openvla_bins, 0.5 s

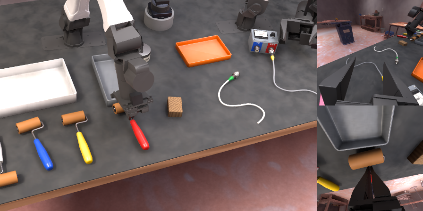R -81 28 1375, 10 84 53, 91 -30 30, 4. L 427 -205 1535, -33 79 -52, -93 -19 31, 75. Camera 1049, 10 -68 -73

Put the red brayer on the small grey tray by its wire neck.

119 59 114 123 134 133 0 128 128 128 128 128 128 255
